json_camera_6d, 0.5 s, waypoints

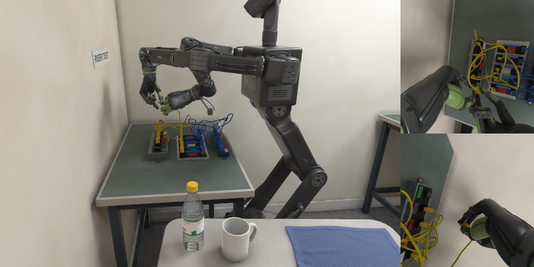R -158 -105 1240, -70 29 65, -60 26 -76, 7, tips 16 34 124, 24 56 126, 6 56 126, -10 43 56, -22 42 51. L -190 -135 1242, 48 87 -12, 61 -43 -67, 16, tips 15 -25 125, 15 -69 126, 6 -44 74, -10 -40 66, -21 -39 59. Base. Camera 553, -1 -94 -35
{"right": {"position": [-0.158, -0.105, 1.240], "rotation": [0.387, 0.922, 0.008, -0.599, 0.258, -0.758], "gripper": 0.007, "thumb": [0.016, 0.034, 0.124], "index": [0.024, 0.056, 0.126], "middle": [0.006, 0.056, 0.126], "ring": [-0.010, 0.043, 0.056], "little": [-0.022, 0.042, 0.051]}, "left": {"position": [-0.190, -0.135, 1.242], "rotation": [0.635, -0.250, 0.731, 0.606, -0.425, -0.672], "gripper": 0.016, "thumb": [0.015, -0.025, 0.125], "index": [0.015, -0.069, 0.126], "middle": [0.006, -0.044, 0.074], "ring": [-0.010, -0.040, 0.066], "little": [-0.021, -0.039, 0.059]}, "base": [0.000, 0.000, 0.000]}

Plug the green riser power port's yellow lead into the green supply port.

{"right": {"position": [-0.158, -0.105, 1.240], "rotation": [0.387, 0.922, 0.008, -0.599, 0.259, -0.758], "gripper": 0.000, "thumb": [0.017, 0.050, 0.119], "index": [0.023, 0.049, 0.123], "middle": [0.006, 0.049, 0.123], "ring": [-0.010, 0.043, 0.055], "little": [-0.021, 0.041, 0.051]}, "left": {"position": [-0.170, -0.121, 1.249], "rotation": [0.636, -0.242, 0.733, 0.594, -0.453, -0.665], "gripper": 0.016, "thumb": [0.015, -0.025, 0.125], "index": [0.015, -0.069, 0.126], "middle": [0.006, -0.043, 0.074], "ring": [-0.010, -0.041, 0.066], "little": [-0.022, -0.039, 0.059]}, "base": [0.000, 0.000, 0.000]}
